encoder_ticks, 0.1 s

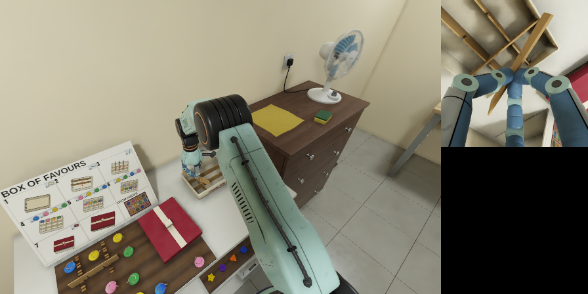R joints 11 53 73 1 54 -123, 590 -115 95, -6 1 -100, -37 93 3, 0, tips 0 -10 146, 6 3 146, -5 4 146. Torso joints 318. Base. Camera 36 159 779, 61 -46 -65, -60 -80 0
2171,2648,2877,2054,2658,651,0,0,-10,146,6,3,146,-5,4,146,318,0,0,2048

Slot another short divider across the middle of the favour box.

2217,2689,2791,2047,2707,786,4,0,3,139,-11,-6,133,12,-7,133,318,0,0,2048
